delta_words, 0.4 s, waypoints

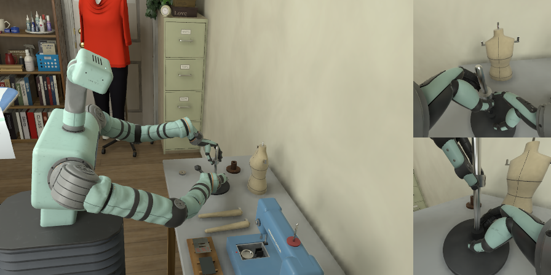R 82 832 1291, -26 70 67, 88 -12 46, 46, tips 13 10 105, 18 69 105, 3 69 105. L 80 731 1298, 35 84 -41, -75 -1 -66, 28, tips 13 -19 105, 18 -59 105, 3 -59 105. Base. Camera 860, 2 43 90, 100 -6 0

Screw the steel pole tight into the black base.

R right 1 down 6 tipaway 0 close 2t496500499i500500500m499496500 L right 3 up 5 ccw 50 tipright 1t500500500i499499500m500500500 B500500500
